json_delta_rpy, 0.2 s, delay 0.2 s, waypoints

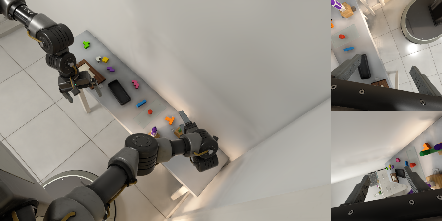R 640 -207 208, 44 83 -35, -10 -34 -93, 76. L 430 146 225, 5 -24 -97, -79 59 -19, 110. Base. Camera 226 -341 1129, 39 21 -90, 66 -74 12

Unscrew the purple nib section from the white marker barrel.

{"right": {"position": {"x": -18.7, "y": 13.6, "z": -23.7}, "rotation": {"roll": -27.2, "pitch": 16.6, "yaw": 9.0}}, "left": {"position": {"x": 0.3, "y": -34.7, "z": -41.0}, "rotation": {"roll": -13.7, "pitch": 7.3, "yaw": 32.1}}, "base": {"forward": -0.1, "left": 0.0, "turn_left": 0.0}}
